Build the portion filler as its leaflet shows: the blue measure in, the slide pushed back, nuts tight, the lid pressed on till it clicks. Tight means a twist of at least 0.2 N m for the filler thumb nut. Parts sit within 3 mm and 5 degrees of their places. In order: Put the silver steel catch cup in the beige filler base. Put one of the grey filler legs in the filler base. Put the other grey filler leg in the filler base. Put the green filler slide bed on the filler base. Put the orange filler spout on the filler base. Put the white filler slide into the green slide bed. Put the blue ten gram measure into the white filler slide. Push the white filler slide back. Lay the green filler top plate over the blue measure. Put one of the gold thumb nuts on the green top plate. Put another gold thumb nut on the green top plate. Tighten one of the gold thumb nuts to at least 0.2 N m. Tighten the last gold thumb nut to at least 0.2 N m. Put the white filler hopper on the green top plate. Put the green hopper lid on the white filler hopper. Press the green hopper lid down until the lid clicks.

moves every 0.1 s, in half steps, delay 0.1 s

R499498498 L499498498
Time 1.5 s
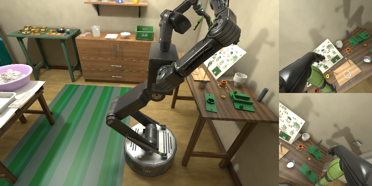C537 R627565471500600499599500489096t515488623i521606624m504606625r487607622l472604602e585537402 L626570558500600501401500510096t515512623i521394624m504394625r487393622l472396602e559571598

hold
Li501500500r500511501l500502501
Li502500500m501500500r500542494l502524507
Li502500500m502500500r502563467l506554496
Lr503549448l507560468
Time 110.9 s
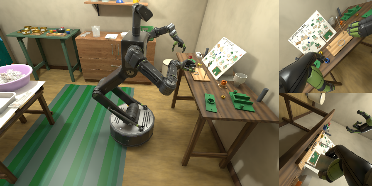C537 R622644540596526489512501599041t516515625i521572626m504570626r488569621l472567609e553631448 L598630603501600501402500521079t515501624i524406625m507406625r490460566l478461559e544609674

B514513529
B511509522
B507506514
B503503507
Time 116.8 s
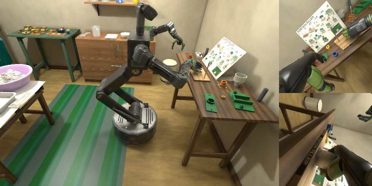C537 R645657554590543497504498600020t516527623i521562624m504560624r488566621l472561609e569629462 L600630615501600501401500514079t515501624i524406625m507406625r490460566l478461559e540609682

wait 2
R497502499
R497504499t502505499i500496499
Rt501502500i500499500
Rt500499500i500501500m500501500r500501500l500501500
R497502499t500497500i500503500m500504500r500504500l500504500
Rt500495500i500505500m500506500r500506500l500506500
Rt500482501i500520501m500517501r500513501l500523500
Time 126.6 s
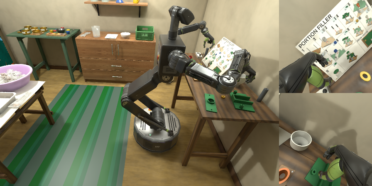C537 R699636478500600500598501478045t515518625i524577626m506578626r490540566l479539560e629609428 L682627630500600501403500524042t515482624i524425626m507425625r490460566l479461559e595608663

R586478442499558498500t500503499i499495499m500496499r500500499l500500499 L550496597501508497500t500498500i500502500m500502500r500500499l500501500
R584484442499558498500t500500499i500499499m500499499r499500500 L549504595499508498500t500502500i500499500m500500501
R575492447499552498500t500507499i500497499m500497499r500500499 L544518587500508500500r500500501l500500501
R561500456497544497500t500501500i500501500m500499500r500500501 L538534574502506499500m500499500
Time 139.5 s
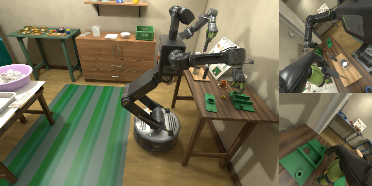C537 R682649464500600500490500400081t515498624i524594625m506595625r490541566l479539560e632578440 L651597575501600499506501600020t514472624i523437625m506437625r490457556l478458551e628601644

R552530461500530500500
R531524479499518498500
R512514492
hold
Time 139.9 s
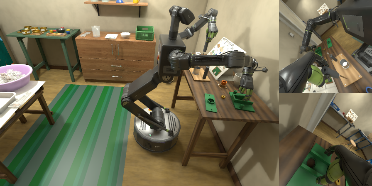C537 R690654458500600500475500403081t515498624i524594625m506595625r490541566l479539560e636583444 L651597575501600499506501600020t514472624i523437625m506437625r490457556l478458551e628601644

R498498501
hold
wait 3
R498498501
R499498503 L498500501
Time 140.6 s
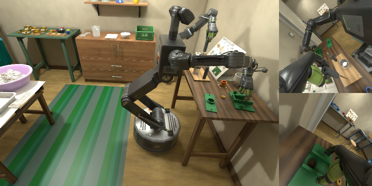C537 R690654458500600499475500403081t515498624i524594625m506595625r490541566l479539560e636583444 L651597575501600499506501600020t514472624i523437625m506437625r490457556l478458551e628601644

Lt502485496
hold
hold
R499514498 L496500495501500502500
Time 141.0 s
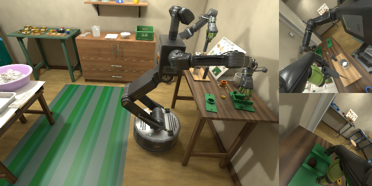C537 R690654459500600499475500403081t515498624i524594625m506595625r490541566l479539560e636583444 L651597576501600499506501600020t514472624i523437625m506437625r490457556l478458551e627601644

R499530498t500501500i499498500 L495504491501500504500
R497536499t500506501i499496501m500497500l500500499 L497506492501500504500
R497532499500502500500t500505500i500494500m500495500l500499500 L499506496
R498520501t500504500i500495500m500495500 L497504499
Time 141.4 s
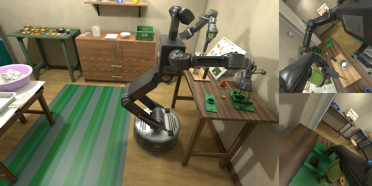C537 R690661459500600499474500403074t515503625i523590626m506592625r490541566l479539559e637587444 L651599574498600500506500600020t514472624i523437625m506437625r490457556l478458551e628602644

R498508501t500502500i500496500m500495500 L496502499
Rt500503500i500499500m500495500 L497506499
R497500499t500503500m500495500l500501500 L497512499
Rt500499500m501500500 L497516499
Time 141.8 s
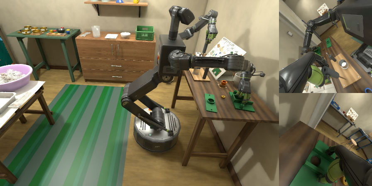C537 R690662459500600499474499403068t515505625i524588625m506588625r490541566l479538560e637588444 L651600574498600500506500600020t514472624i523437625m506437625r490457556l478458551e627603644

Rt500505500i500497500m500497500l500501499 L498514501
Rt500512500i500494500m500494499r500500497l501500497 L498508501
Rt500516500i499492500m500492499l501500497
Rr500500497
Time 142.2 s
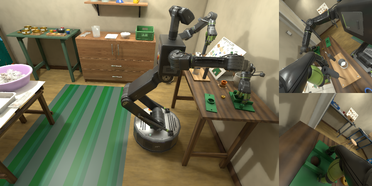C537 R690663459500600499474499403066t515506625i524587625m506587625r490541564l479539558e637588444 L651603575498600500506500600020t514472624i523437625m506437625r490457556l478458551e626604645

Rt501516499i499491500m500491499r500500497l501500498
Ri500491500l500500498
Rr500500497l500500498
Rr500500497l500500498
hold
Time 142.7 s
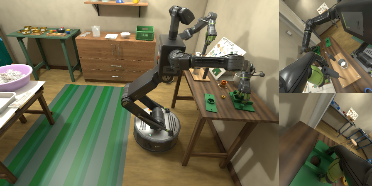C537 R690663459500600499474499403065t515506625i524586625m506586625r490540559l479539554e637588444 L651603575498600500506500600020t514472624i523437625m506437625r490457556l478458551e626604645

Rr500501498l500501498 L499502498
R498494501 L499516498
R498488501 L497536499
R500470500r499501498l500501499 L497560499
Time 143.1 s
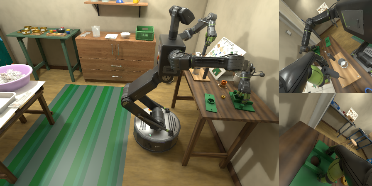C537 R690662459500600499474499403065t515506625i524586625m506586625r490541558l479540552e637588444 L651607574498600500506500600020t514472624i523437625m506437625r490457556l478458551e625607646

R497450499 L496576499
R494424502502496499500e487458498 L496582499e465534520
R494404506502492499500e482446498 L497582499e467530520
R491396516500482500500e480446498 L498582501
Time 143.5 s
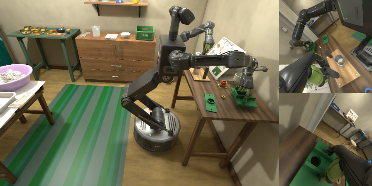C537 R690647459501600500477500403065t515506625i524586625m506586625r490542556l478541551e634580443 L650625574498600500506500600020t515472624i523437625m506437625r490457556l478458551e618614651

R486400526500474500500e478448497 L498580501
R480410534500464500500e475450496 L497566499
R476420542500456500500e475454496 L497546499
R474438547500452500500e477462495 L497526499
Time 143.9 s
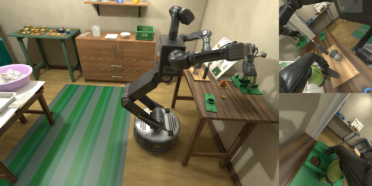C537 R686628467501600500503500400065t515506625i524586625m506586625r490542556l478541551e629569442 L650640575498600500506500600020t515472624i523437625m506437625r490457556l478458551e613619653

R472452548500450500500e478470492 L497510499t500489497i499506498m500505498
R473464545500450500500e480478492 Lt500496499i500502499m500502499
R474472547500450500500e482482491 Lt500501500i500499500m500499500
R474478547500452500500e485486492 Lt500503500i500497500m500497500
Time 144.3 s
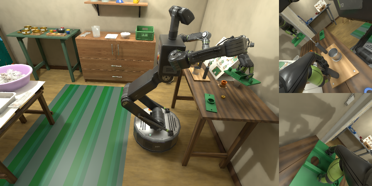C537 R681620478500600500540500409065t515506625i524586625m506586625r490542556l478541551e624563441 L650642575499600500506500600022t514473624i523436625m506436625r490457556l478458551e613620654

R474480547502452499500e486488490 L497496499t500505500i500495500m500495500
R474484547502450499500e488492489 L497480499t501507500i500492500m500492500r500501502l501502502
R474484547502450499500e489494491 L497458499t501504500m500494500r500502506l500501503
R474484547500450500500e490496491 L498430501500498500500i500497500r500501504l500501504
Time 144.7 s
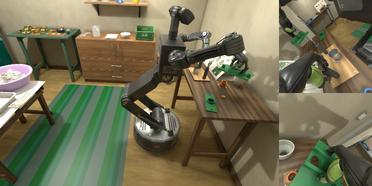C537 R676617489501600500571500430065t515506625i524586625m506586625r490542556l478541551e622561439 L650638575499600500506501600036t515479624i523428625m506428625r490459559l478459553e614618653

R473484545500452500500e491496492 L497406503500496500500r500501503l500501503
R474484547502452499500 L493394511500486500500r500500502l501503504
R474484547502450499500 L487394519502476499500t500506500i500494500m501494500l501502503
R473484545500450500500 L481404532502460499500t500518500i500482500m501482500r500500502l501500503
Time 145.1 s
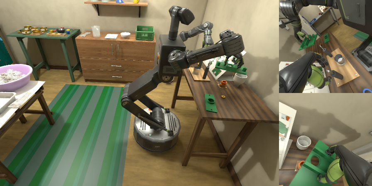C537 R671614499501600500592499461065t515506625i524586625m506586625r490542556l478541551e620561437 L649616577499600500496500600039t515480624i523426625m506426625r490459562l479462557e617610652

R473484545500452500500 L474418541500448500500t500528500i500472500m500472500r500500502l500500501
R474484547502452499500 L472440548502442499500m500478500r500500502l500500501
R474484549502450499500e499502496 L472456548502442499500r500500502l500500501
R475484546501450502500e499502498 L474466547501442497500i500497500
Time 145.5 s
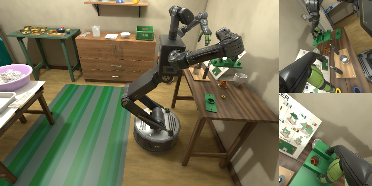C537 R665611511501600500600499502065t515506625i524586625m506586625r490542556l478541551e620562436 L644601589500600500451500587095t515508624i523398625m506398625r490459565l479461559e607602659

R475484546500450500500e504506501 L473470545501442497500r500501501
R474486547502452499500e508510499 L474472542502446499500
R473484545502452499500e509508503 L477474537503452501500
R475484544502450499500e510510505 L484480527502462499500
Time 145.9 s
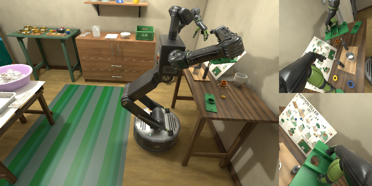C537 R660609522501600500592499539065t515506625i524586625m506586625r490542556l478541551e621563436 L639596598501600501421500561096t515508624i523398625m506398625r490460566l479461559e597599663

R475484546502450499500 L489488516502476499500
R475484546500452500500 L494492508502488499500
R475486546500452500500 L496496501
R475486544502450499500
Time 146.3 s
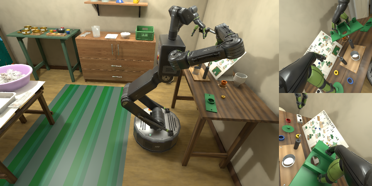C537 R655606532501600500575500566065t515506625i524586625m506586625r490542556l478541551e625566439 L638595600501600501416500554096t515508624i523398625m506398625r490460566l479461559e595598663

R475488544502450499500 L499498496
R475490546500452500500
R474494549500450500500e527514535
R474498547502450499500
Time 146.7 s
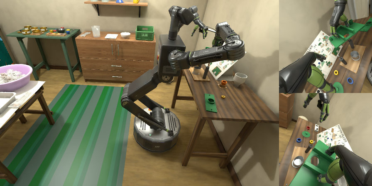C537 R650605542500600500545500590065t515506625i524586625m506586625r490542556l478541551e631569446 L638595600501600502416500555096t515508624i523398625m506398625r490460566l479461559e595598663

R473504545502452499500
R474516542502454499500
R479528539500460500500
R487536523500474500500
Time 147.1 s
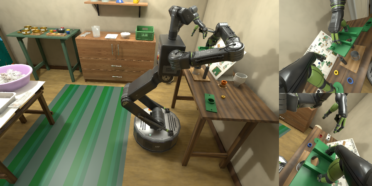C537 R646609552501600500512500599065t515506625i524586625m506586625r490542556l478541551e638576454 L638595600501600502416500555096t515508624i523398625m506398625r490460566l479461559e595598663

R491538510502488499500
R494522500502496499500
R497504497
hold
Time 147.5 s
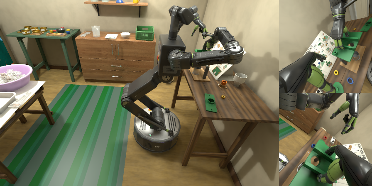C537 R645615554501600501506499600065t515506625i524586625m506586625r490542556l478541551e639580455 L638595600501600502416500555096t515508624i523398625m506398625r490460566l479461559e596598663

hold
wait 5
R499496496 L497498497
hold
L497496497
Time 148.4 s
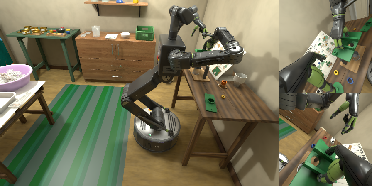C537 R645615554501600501506499600065t515506625i524586625m506586625r490542556l478541551e639580455 L638595600501600502416500555096t515508624i523398625m506398625r490460566l479461559e595598663

R497496497
hold
R497498497
R496502499498498501500
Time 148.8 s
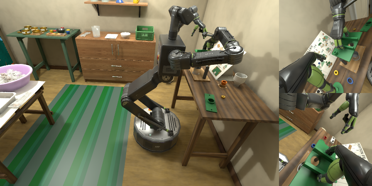C537 R645615554501600501506499600065t515506625i524586625m506586625r490542556l478541551e639580455 L638595600501600501416500555096t515508624i523398625m506398625r490460566l479461559e596598663

R496508499t502516500r500501500e500496506
hold
R497502499
R497504499
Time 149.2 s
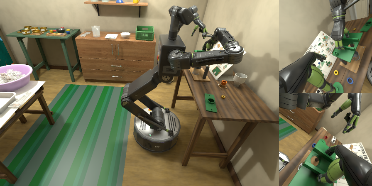C537 R644616554500600500505500600065t517506625i524586625m506586625r490543556l478541551e639580455 L638595600501600501416500555096t515508624i523398625m506398625r490460566l479461559e596598663

R497510499
R497512499
R497512497
R497506497
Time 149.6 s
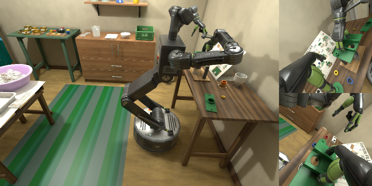C537 R644619554500600500505500600065t516506625i524586625m506586625r490543556l478541551e640581455 L638595600501600501416500555096t515508624i523398625m506398625r490460566l479461559e596598663

hold
hold
Rt500517499
hold
hold
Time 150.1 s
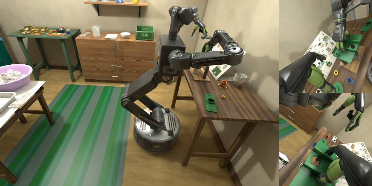C537 R644620554500600500505500600065t516506625i524586625m506586625r490543556l478541551e640582455 L638595600501600502416500555096t515508624i523398625m506398625r490460566l479461559e596598663

R499518498501500502500
R499540498
R499550498499500503500
R499544498499500503500
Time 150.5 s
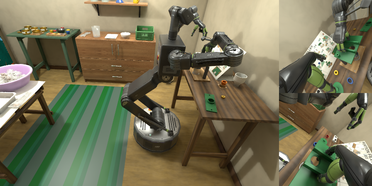C537 R645626554499600500505500600065t516506625i524586625m506586625r490543556l478541551e641586455 L638595600501600502416500555096t515508624i523398625m506398625r490460566l479461559e596598663

R497528499
R497512497t501512500i500494500m499494500
Rt500504500i500498500m500498500
Rt500499500i500501500m500501500
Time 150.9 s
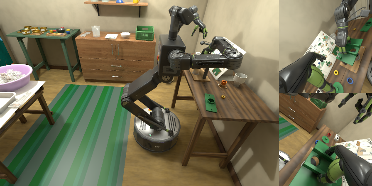C537 R645631554498600500505501600066t516505625i524587625m506587625r490543556l478541551e641588454 L638595600501600501416500555096t515508624i523398625m506398625r490460566l479461559e596598663

Rt500497500i500503500m500503500
Rt500495500i500505500m500505500
hold
Rt500499500i500502500
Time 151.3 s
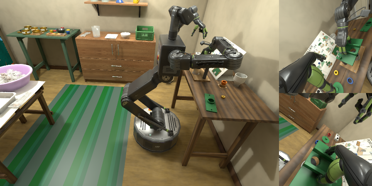C537 R645631554498600499505501600076t516500625i524591625m506591625r490543556l478541551e641588454 L638595600501600502416500555096t515508624i523398625m506398625r490460566l479461559e596598663

Rt500501500m500502500
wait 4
R497494499
R497478499e497482505
R499456498i500502500m500501500r500499502l500499502
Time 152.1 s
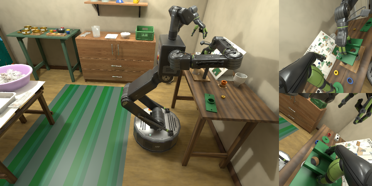C537 R645630554498600499505501600076t516501625i524591625m506592625r490543556l478541551e641587455 L638595600501600501416500555096t515508624i523398625m506398625r490460566l479461559e596598663

R505428490r500497503l501497503
R512412479500504500500t499505500i500494500m500494500r500498509l501498508
R532428451500512500500t499511500i500488500m500489500
R550460424499516498500t500504500i499500500m500498500e476490443
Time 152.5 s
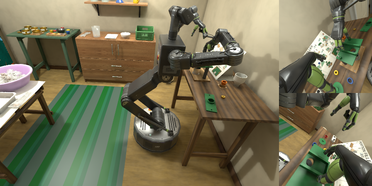C537 R648614549498600499509501600065t515506625i524586626m506587625r490540564l479539559e638581451 L638595600501600501416500555096t515508624i523398625m506398625r490460566l479461559e596598663

R562494407499518498500t500504500i499499500m500498500l500501500e472506429
R565516404499520498500i500496500m500496500l500500501 L499498496
R564528409499520498500t500503500i500496500m500495500l500500501
R560528414499520498500t500503500i500496500
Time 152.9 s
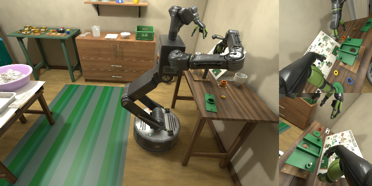C537 R662616529499600500524501597058t515510625i524583626m506582625r490540566l479539560e632585437 L638595600501600502416500555096t515508624i523398625m506398625r490460566l479461559e596598663

R545522434499514498500t500504500m500498500l500500499
R528512457499508498500t501509499i500495499m500495499r500500498l501500497
R512506479t500502500i500499500m500498500r500500501l501500500
R502500493500502500500t500498500i500501500m500501500r500500501
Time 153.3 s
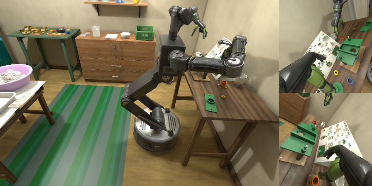C537 R669620518500600500531500595047t515517624i523579625m506579625r490540565l479539558e629589431 L638595600501600502416500555096t515508624i523398625m506398625r490460566l479461559e595598663

R497498499l500500501
hold
B500501500
B499509500
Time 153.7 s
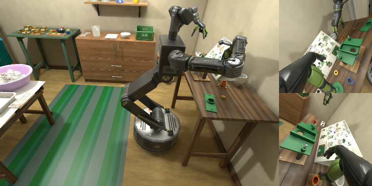C537 R669620518500600500531500595053t515513625i523581625m506581625r490540566l479539560e629589431 L638595600501600502416500555096t515508624i523398625m506398625r490460566l479461559e595598663

B496522499
B494536499
B493544499
L498500511498500501500 B492544499
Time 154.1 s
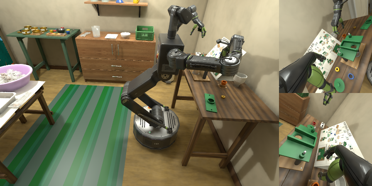C537 R667620535500600499531501595053t515513625i523581625m506581625r490540566l479539560e627588444 L636595616501600501416500555096t515508624i523398625m506398625r490460566l479461559e593598677

B493537499
B496524499
hold
hold
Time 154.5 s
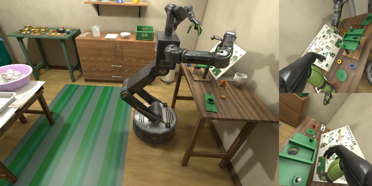C537 R665620544500600499532501595053t515513625i523581625m506581625r490540566l479539560e625589455 L635595626501600501417500555096t515508624i523398625m506398625r490460566l479461559e595598688

hold
hold
hold
hold
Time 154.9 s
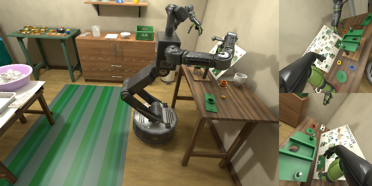C537 R666620542500600500532500595053t515513625i523581625m506581625r490540566l479539560e625589455 L636595624501600502417500555096t515508624i523398625m506398625r490460566l479461559e593598687

hold
hold
R501506485500506500500 L504506501500490500500
R506516475500514500500 L514516510500480500500
